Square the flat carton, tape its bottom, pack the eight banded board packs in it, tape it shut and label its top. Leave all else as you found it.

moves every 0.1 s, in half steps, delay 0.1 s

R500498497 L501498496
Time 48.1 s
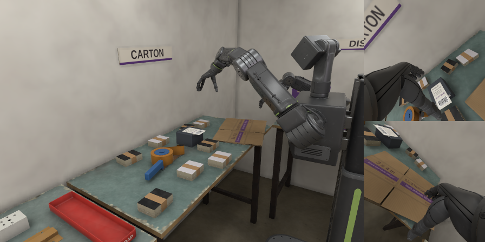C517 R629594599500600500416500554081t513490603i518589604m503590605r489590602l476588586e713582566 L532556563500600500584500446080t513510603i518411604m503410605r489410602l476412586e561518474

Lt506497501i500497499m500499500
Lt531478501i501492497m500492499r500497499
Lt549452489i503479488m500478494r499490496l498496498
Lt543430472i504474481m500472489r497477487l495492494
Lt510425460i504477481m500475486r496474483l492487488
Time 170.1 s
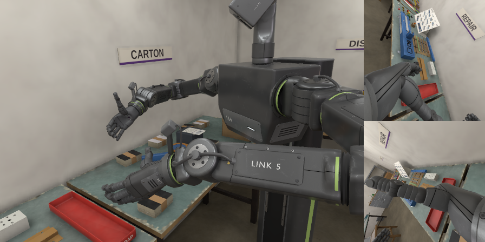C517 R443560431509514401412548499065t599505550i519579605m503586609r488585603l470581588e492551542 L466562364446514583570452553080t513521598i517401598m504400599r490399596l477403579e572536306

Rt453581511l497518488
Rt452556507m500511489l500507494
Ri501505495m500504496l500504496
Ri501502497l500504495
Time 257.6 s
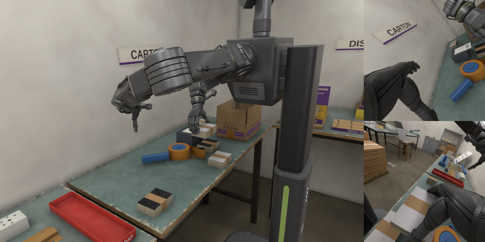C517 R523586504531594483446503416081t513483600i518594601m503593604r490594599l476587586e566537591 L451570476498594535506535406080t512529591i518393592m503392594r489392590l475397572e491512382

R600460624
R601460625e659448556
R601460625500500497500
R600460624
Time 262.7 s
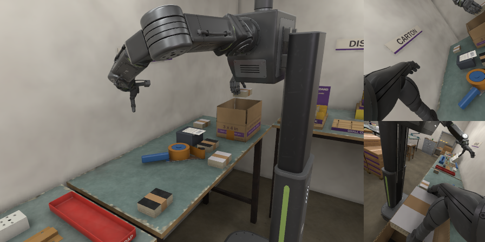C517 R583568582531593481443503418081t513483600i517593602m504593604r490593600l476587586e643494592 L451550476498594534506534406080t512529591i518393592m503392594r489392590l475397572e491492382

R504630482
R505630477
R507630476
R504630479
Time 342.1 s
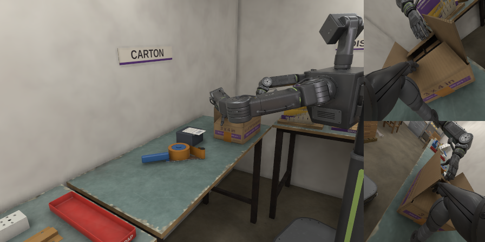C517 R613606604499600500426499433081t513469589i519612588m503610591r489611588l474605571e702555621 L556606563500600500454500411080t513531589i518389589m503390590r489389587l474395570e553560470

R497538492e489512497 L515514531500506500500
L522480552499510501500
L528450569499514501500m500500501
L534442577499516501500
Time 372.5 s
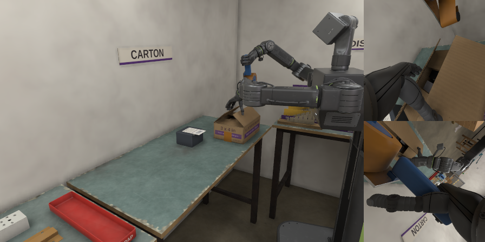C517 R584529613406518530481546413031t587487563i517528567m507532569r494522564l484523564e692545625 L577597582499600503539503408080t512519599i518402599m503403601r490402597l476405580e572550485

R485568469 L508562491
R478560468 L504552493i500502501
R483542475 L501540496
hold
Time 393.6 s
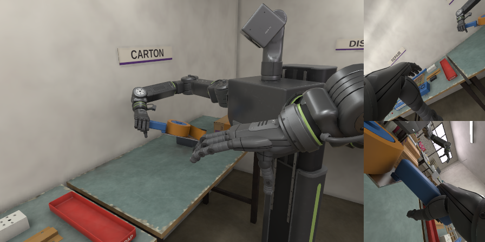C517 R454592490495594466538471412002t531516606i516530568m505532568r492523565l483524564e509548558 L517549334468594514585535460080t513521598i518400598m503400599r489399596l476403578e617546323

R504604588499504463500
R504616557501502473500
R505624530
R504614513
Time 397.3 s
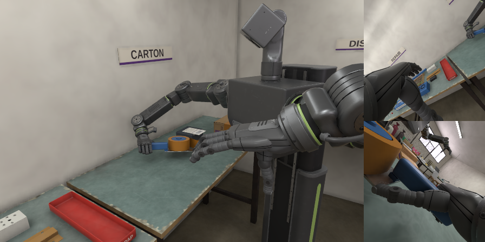C517 R454623501509593465531464412022t596496552i516529567m505531568r492523565l483524564e502556554 L517549334469594514585535460080t513521598i518400598m503400599r489399596l476403578e617546323

Rt506522486
Rt503525491
Rt500517500
hold
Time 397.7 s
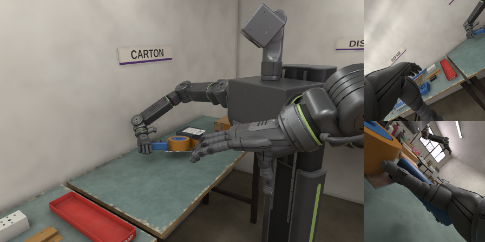C517 R454623501509593465531464412000t603520535i516529567m505531568r493523565l484524564e502556554 L517549334469594514585535460080t513521598i518400598m503400599r489399596l476403578e617546323

hold
R503518500
R503540500
R503552500
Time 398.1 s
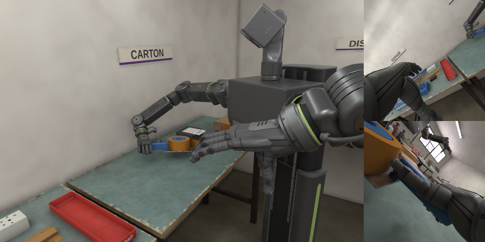C517 R454625501509593465531464412000t602524539i516529567m505531568r493523565l484524564e501557553 L517549334468594514585535460080t513521598i518400598m503400599r489399596l476403578e617546323

R503548500
R503530500
hold
hold
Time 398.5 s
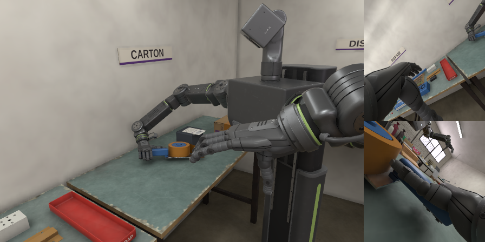C517 R454632501510593465531464412000t602524539i516529567m505531568r493523565l484524564e500560551 L517549334469594514585535460080t513521598i518400598m503400599r489399596l476403578e617546323

hold
hold
Rt497474504i500500506m500503509r499504511l497504509
Rt497473504i501505509m500505510r499506512l496505510
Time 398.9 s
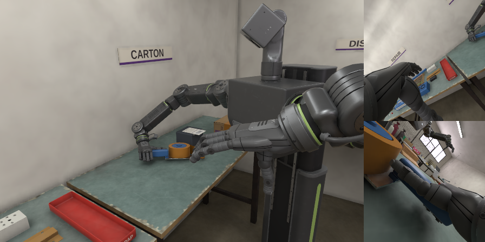C517 R455633501509593465531464412000t602520540i516529569m505531569r493523566l483525565e500560551 L517549334469594514585535460080t513521598i518400598m503400599r489399596l476403578e617546323

Rt496477503i501506511m500506511r499506512l495506509
Rt497491502i501508510m499508510r499508511l495508509
R501500501499502501500t499498502i500509510m499509510r499509511l496509508
Rt500501502i500510509m499510510r499510510l497510508
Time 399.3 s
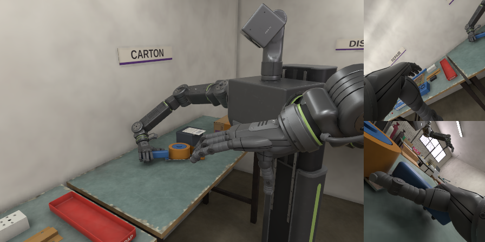C517 R455632501510593466531464412029t598497544i517537583m504540584r491533583l477534579e499560551 L517549334468594514585535460080t513521598i518400598m503400599r489399596l476403578e617546323

Ri500511508m499511509r499511509l498511507
Rt500500501i500512508m500511508r499512508l498512506
Rt499496501i500505505m500507506r500513508l498513505
Rt499495501i500500504m500504505r500512506l498512504
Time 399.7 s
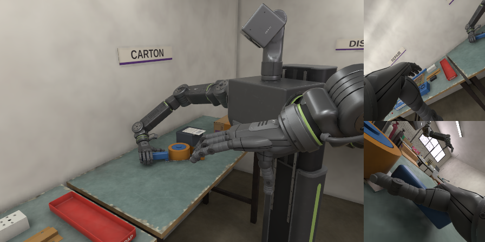C517 R455632501510593465530464412042t598497546i517550593m504553594r490547594l474548587e500560551 L517549334468594514585535460080t513521598i518400598m503400599r489399596l476403578e617546323

Rt498495500i500498502m500502504r500510505l499510503
Rt499496500i500499503m500502504r499508504l500507502
Ri500501503m500502504r499506504l500506502
R503500500i501500503m500502504r500505503l499505501
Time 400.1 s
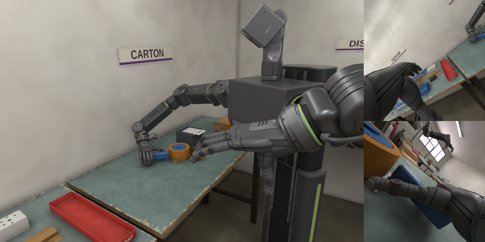C517 R455632502509593465530464412046t597493547i517548596m504555599r489558600l474559591e500560551 L517549334468594514585535460080t513521598i518400598m503400599r489399596l476403578e617546323

R503490500i501501503m500503504r500503502l499505501 L479512513499504499500t499506496i500495496m500494496r500495496l499495495
R503470500i501502503m500504504l499505501 L440534534494512494500t500510492i500490492m500489492r500490492l498493492
R501442499i501504504m499505504l499505501 L405554556491520489500l498493492
R500416500i500505504m500505504l499504500 L382568567490524487500
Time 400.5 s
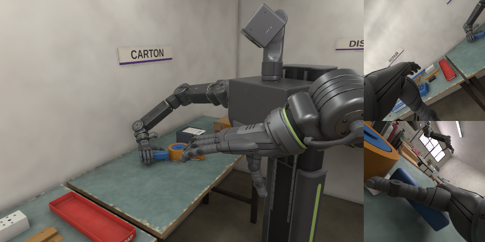C517 R455628501509593465531464412049t597494547i518551600m503559604r490561602l472566592e501558553 L509554338472595514584531455080t513530591i518392591m503391593r489391590l474397572e610542321

R501396499i499506503m500503502l500502500 L377572573488526486500t500502497
R501382496500504500500t499497499i499506503m500501500 L375574574487526488500e351450496
R501374482500512500500i499506502m500499499 L375574574488526489500e343462507
R499374466500522500500i500505502 L374574576488526489500e335470521
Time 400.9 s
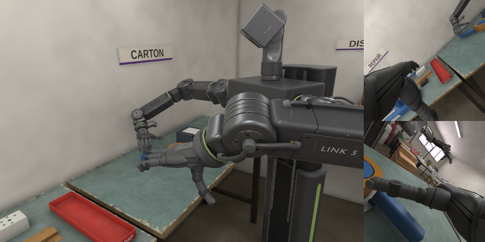C517 R454610500508594466529465411056t596492547i518558604m503561605r490561602l472568592e506551557 L489566349482598511578521441080t513531589i518390590m503389591r489389588l474395570e587533319

R496378449499534499500 L373576574488526489500
R495382434500542497500 L373574574488526489500
R494386425500550497500e531482516 L373574574487526490500
R494386419500552497500e524488512 L374574576488526489500
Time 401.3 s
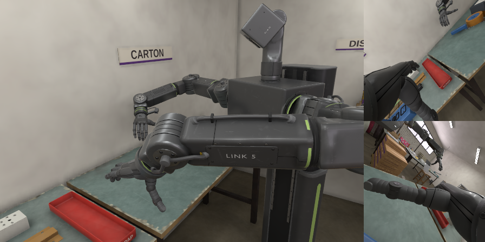C517 R453591491502594466508466406058t596491546i518561605m503561605r490561602l472568592e512546560 L468578361491599507569511429080t513531588i518390590m503389591r489389588l474395570e559533326

R493386418499554499500e514494508 L374574576488526489500
R493386418499554499500 L374574576488526489500
R494404431497546500500 L397562564489522492500
R498438456 L437540542
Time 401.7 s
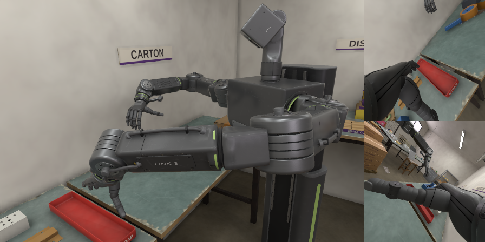C517 R451573478493594468480467408058t596491546i518561605m503561605r490561602l472568592e514545561 L447590372500600502559502419080t513531588i518390590m503389591r489389588l474395570e533540343

R501468479497514500500
L494502506
hold
hold
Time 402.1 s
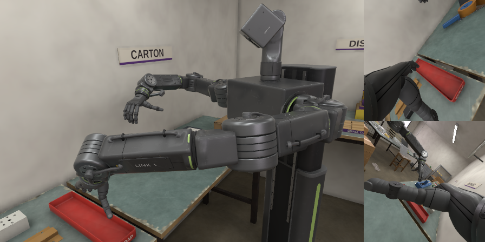C517 R451569476491594467474466409058t596491546i518561605m503561605r490561602l472568592e514544561 L444592374500600500557500418080t513531588i518390590m503389591r489389588l474395570e529542348

hold
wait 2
R504500499
L504498499
hold
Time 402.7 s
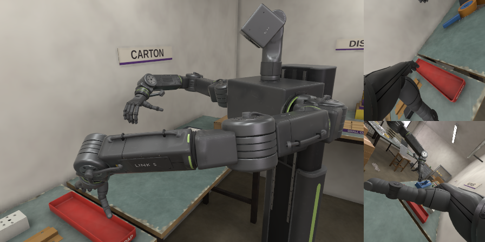C517 R451570476491594467474466410058t596491546i518561605m503561605r490561602l472568592e514545561 L444592375500600500557500418080t513531588i518390590m503389591r489389588l474395570e529542348

R504500499
hold
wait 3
B497499494
B491497484
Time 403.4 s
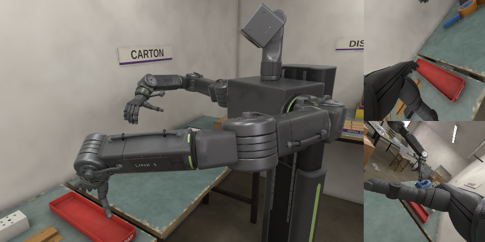C517 R451570476491594467474466410058t596491546i518561605m503561605r490561602l472568592e515544561 L444592375500600500557500417080t513531588i518390590m503389591r489389588l474395570e528542349

B484496472
L507494504 B479495462
B473493452
R503498500 B468492443
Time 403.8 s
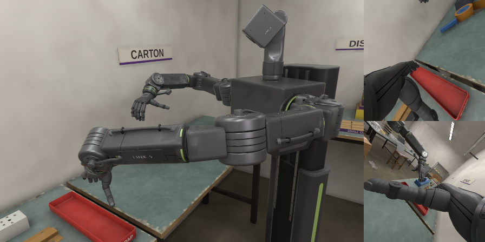C517 R460570493488594468466466412058t596491546i518561605m503561605r490561602l472568592e535544574 L443592393500600500549500413080t513531588i518390590m503389591r489389588l474395570e525541361

B464491436
B461491430
B459491425
B457491423
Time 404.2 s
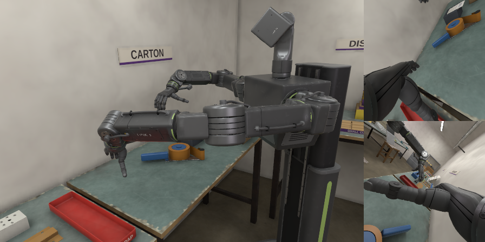C517 R484570527482594471449466421058t596491546i518561605m503561605r490561602l472568592e576544591 L448593432500600500530500405080t513531588i518390590m503389591r489389588l474395570e521542385

B457490422
B457490423
B459491426
B461491431
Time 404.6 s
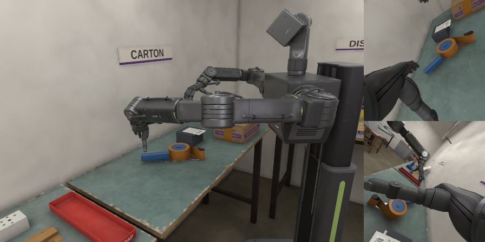C517 R521570559475594476432466435058t596491546i518561605m503561605r490561602l472568592e624545600 L463592475500600500507500400080t513531588i518390590m503389591r489389588l474395570e524542412

B465492436
B469493444
B474494453
B479494463
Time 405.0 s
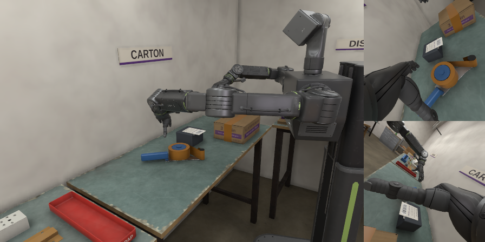C517 R555570577471594481421466449058t596491546i518561605m503561605r490561602l472568592e661545599 L482592505500600500488500401080t513531588i518390590m503389591r489389588l474395570e529542431

B485496473
L500500497 B492498485
hold
hold
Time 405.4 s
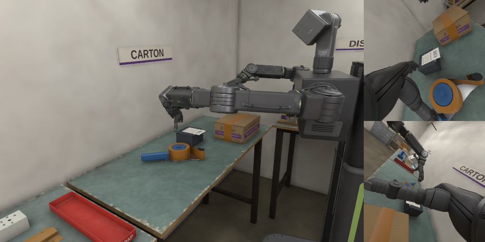C517 R568570582470594483418466454058t596491546i518561605m503561605r490561602l472568592e672545598 L491592516499600500481500402080t513531588i518390590m503389591r489389588l474395570e532542437

hold
hold
hold
L511538497
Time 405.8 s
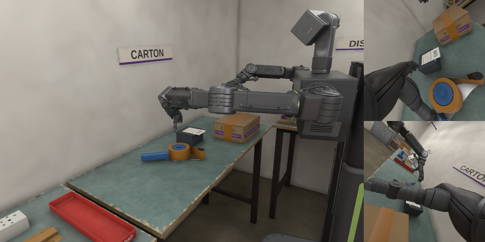C517 R567570582470594483418466454058t596491546i518561605m503561605r490561602l472568592e672544598 L490593516500600500482500402080t513531588i518390590m503389591r489389588l474395570e532542437

L516580498
L516602498
L513598498
L507586498e504546510
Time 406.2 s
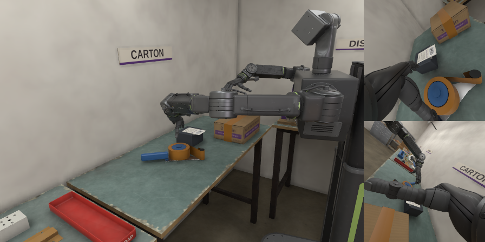C517 R567570582470594483418466454058t596491546i518561605m503561605r490561602l472568592e672545598 L492604516500600500482500402080t513531588i518390590m503389591r489389588l474395570e531549436

L506576497e503540517
L503552497
hold
hold
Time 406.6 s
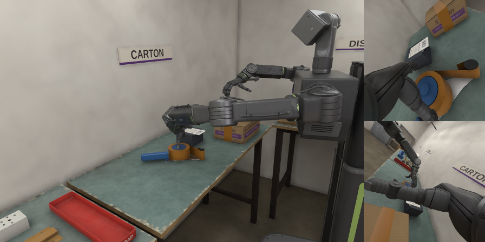C517 R567570582470594483418466454058t596491546i518561605m503561605r490561602l472568592e672544598 L493616516500600500482500402080t513531588i518390590m503389591r489389588l474395570e532554438

hold
hold
L497498506500504500500
L493498513500506500500
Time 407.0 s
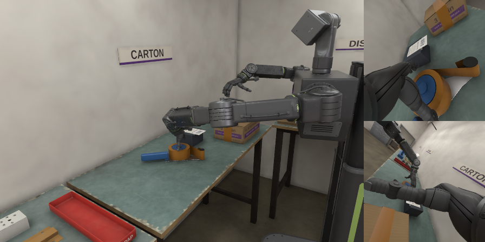C517 R567570582470594483418466454058t596491546i518561605m503561605r490561602l472568592e672544598 L493617516500600500481500402080t513531588i518390590m503389591r489389588l474395570e532554438

hold
hold
L500498500
hold
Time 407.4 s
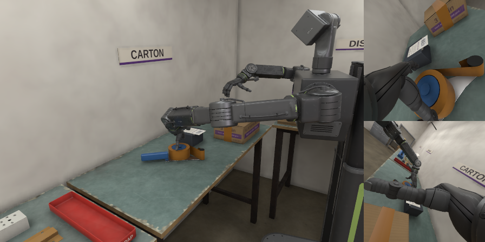C517 R567570582470594483418466454058t596491546i518561605m503561605r490561602l472568592e672544598 L492617518500600500479500402080t513531588i518390590m503389591r489389588l474395570e533555442

hold
hold
L501520499t500495506i500506505m500506505r501506505l502504505
L501536499t500490509i500511509m500512509r501512509l503508509
L503536497t500489509i500512509m500513509r500513509l502508509
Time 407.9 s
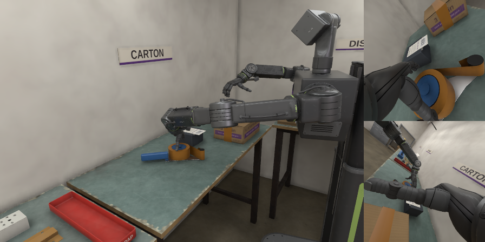C517 R567570582470594483418466454058t596491546i518561605m503561605r490561602l472568592e672544598 L492619518500600500479500402080t513527593i518395594m503394596r490394592l475398574e533557443

Lt500491505i500513508m500513508r500513508l501509509
Lt500497502i500514507m500513506r500512506l500511508
L501504496t500499501i500505502m500501500r500504502l500505504
Lt500498500m500499498r500499500
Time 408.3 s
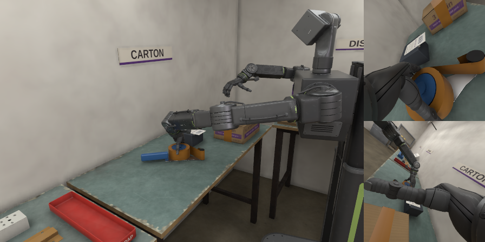C517 R567570582470594483418466454058t596491546i518561605m503561605r490561602l472568592e672544598 L492621518500600500479500402080t512525596i518404601m503404602r489407600l476410584e533559443

Lt500496501r500499500
Lt500490504i500507504m500506503r500499500l500504503
Lt499491504i500509504r500502501
Lt498491504i500510505m500507503r500503501
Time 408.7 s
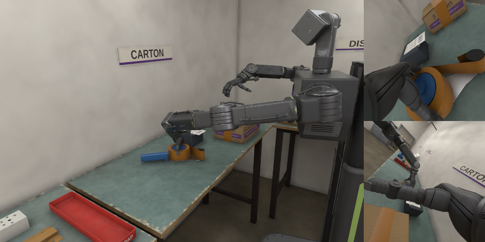C517 R567570582470594483418466454058t596491546i518561605m503561605r490561602l472568592e672544598 L492621518500600500479500402080t513520598i518402600m503403602r489405600l476412585e534559443

Li500511504r500504501
L501502499500498500500t498491503i500512504
L500504497500496500500t498490504i500513505m500507502r501503501
L496502496500490500500
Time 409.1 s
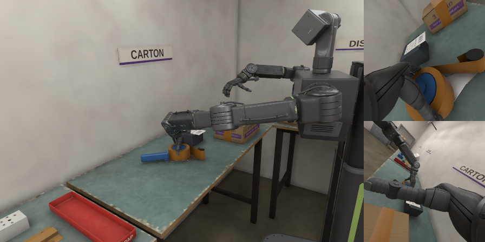C517 R567570582470594483418466454058t596491546i518561605m503561605r490561602l472568592e672544598 L492621518500600500480500402080t514520598i518403600m503404602r489406600l476413586e533559443

L493502493500484500500t498488504
L487504490500476500500t498485505i499513505
L484504488499470501500
L479504485499464501500t499484505i499515505m500509501r500505502
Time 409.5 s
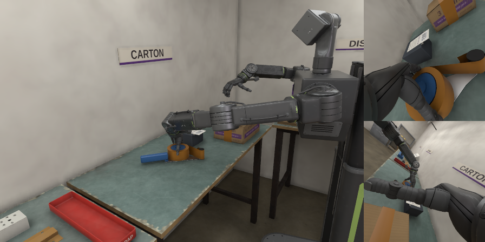C517 R567570582470594483418466454058t596491546i518561605m503561605r490561602l472568592e672544598 L490621517500600501491501400080t513519599i518402600m504403602r490406600l476413586e533558441

L476504482500460500500
L471504481500456500500t499482506i499517506r500506502e495476482
L469504481500452500500
L467504479500450500500t499479506i498517506m499510502r500506502
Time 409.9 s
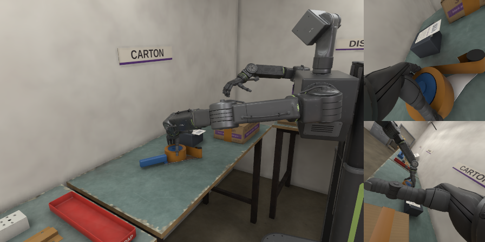C517 R567570582470594483418466454058t596491546i518561605m503561605r490561602l472568592e672545598 L486621515500600500514500401080t513520599i519403600m504404602r490406600l476413586e532554437

L466504478500448500500
L466504475500450500500t500476506i498518505
L466504475500450500500t500475506m500510502r501506502
L466504475500452500500
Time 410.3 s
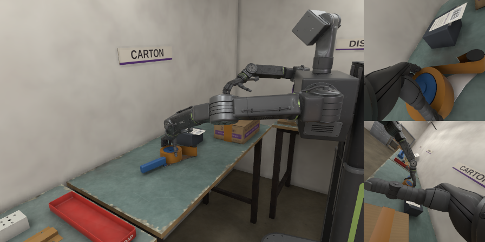C517 R567570582470594483418466454058t596491546i518561605m503561605r490561602l472568592e672545598 L480621512500600500541500409080t514519599i518403600m504404602r489406600l476413586e531549436

L467504477500454500500t499474506i499519506m500512502r501507502
L468504478500458500500t498473506i499520506r501508502e500486514
L471504478500462500500t498472506i499521506e503490508
L476504479500468500500t498471506m500513502e501498504
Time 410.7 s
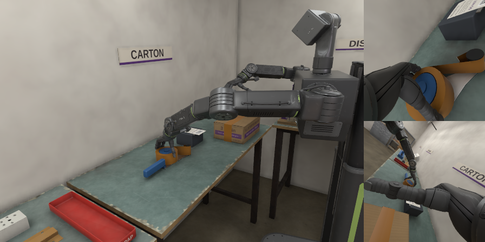C517 R567570582470594483418466454058t596491546i518561605m503561605r490561602l472568592e672544598 L475621509500600500562500421080t514519599i518403600m504404602r490407600l476413586e532546438

L481504482500472500500t498470506i499522506e500500506
L486504486499480501500t498468506i499523506e499504507
L490504490499486501500e501504504
Lt497466506i498524506m500514502r501509503
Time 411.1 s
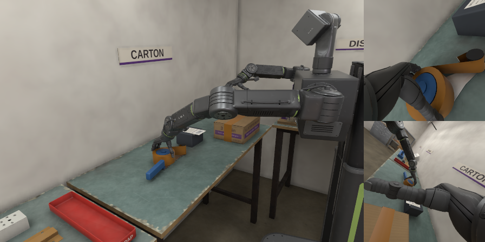C517 R567570582470594483418466454058t596491546i518561605m503561605r490561602l472568592e672544598 L472621507500600500571500430080t514519599i518403600m504404602r490407600l476413586e532545438

L497504494500496500500
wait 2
Lt497466506i499523506r501510503
hold
L501500499
Lt496467506r501511503
hold
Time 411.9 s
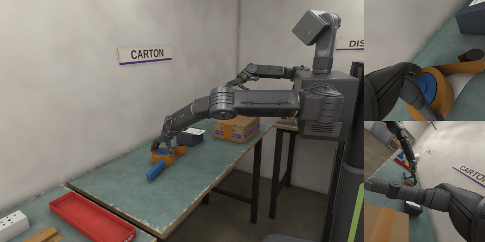C517 R567570582470594483418466454058t596491546i518561605m503561605r490561602l472568592e672545598 L472621507500600499572500431080t514519599i518404600m504404602r490407601l476413586e532545438

hold
L501498499
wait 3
Lt497474506i499516505m500510502r501508502
Lt499494503i500504502m500503501r500502501
Lt500501500i500499500m500499500r500499500
Lt500501499i500499499m500499499r500499499l500499499
Lt499500499i500499499m500498498r500498499l500498499
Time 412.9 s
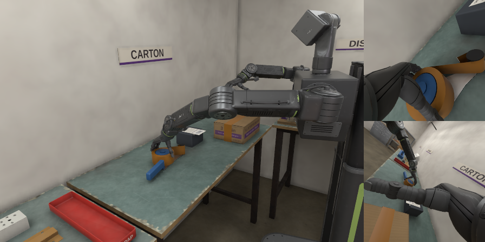C517 R567570582470594483418466454058t596491546i518561605m503561605r490561602l472568592e672545598 L472621507500600499572500431080t514522598i518401599m504402602r489405600l476413586e532545438

Lt498501499i500499499m500498498r500498498l500497498
Lt500504496i500495496m500494495r501496497l500492495
Lt500509492i500489491m500490492r501489492l499485487
L501500496t500509491m500489491r500486490l498484484
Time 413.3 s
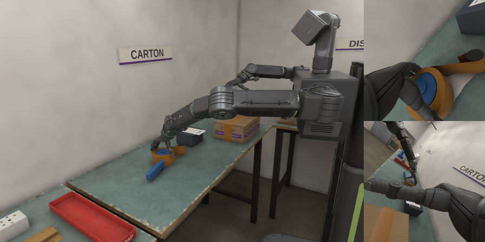C517 R567570582470594483418466454058t596491546i518561605m503561605r490561602l472568592e672545598 L472621507500600500572500431080t513526594i518396595m504396597r490400597l476406582e532545438

Lt500505495m500493494r500490492
Lt500502497r500494495
Lt500500499
hold
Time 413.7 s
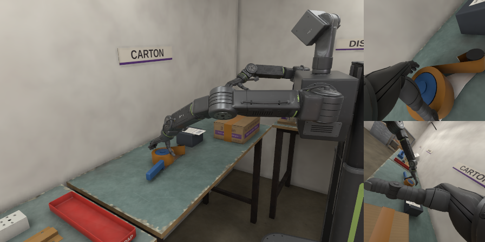C517 R567570582470594483418466454058t596491546i518561605m503561605r490561602l472568592e672545598 L472621507500600500572500431080t513531589i518390590m504389591r490389588l475397572e532545438

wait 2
L503496497
L503494494
hold
Re497494500
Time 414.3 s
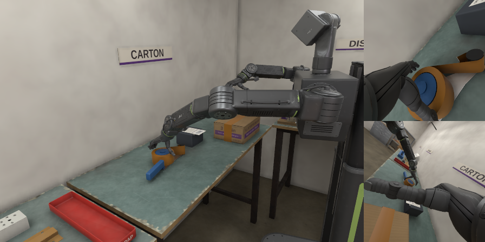C517 R567570582470594483418466454058t596491546i518561605m503561605r490561602l472568592e672545598 L472621506500600500572500431080t513531588i518390590m504389591r490389588l475396572e532545438

Le500510494
hold
hold
R491508489501508501500 L501474496
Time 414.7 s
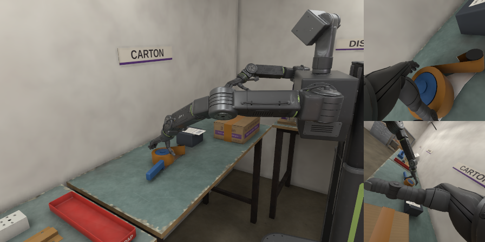C517 R567570582470594483418466454058t596491546i518561605m503561605r490561602l472568592e672544598 L472621506500600500572500431080t513531588i518390590m504389591r490389588l475396572e532546437

R475526471501524504500e494474500 L503432494e498490493
R461540454502538507500 L511406483501502501500e501452453
R451548442502546510500 L525410457506508503500e501446421
R446550432500548511500 L542436427510514507500e505452388
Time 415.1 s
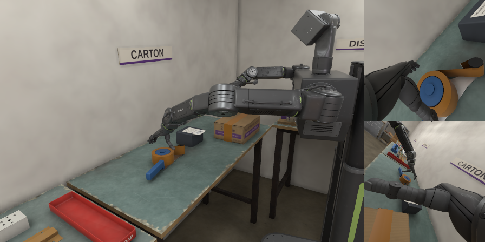C517 R562576577467594490412465469058t596491546i518561605m503561605r490561602l472568592e670542598 L473609504499600500572501430080t513531588i518390590m504389591r490389588l475396572e531539430

R446548432500546514500 L559468398513518507500e513478354
R445546433500548514500 L570488381514522508500e525498335
R444544437500550517500 L578498373516524507500
R442542439500550517500 L580502371517526508500
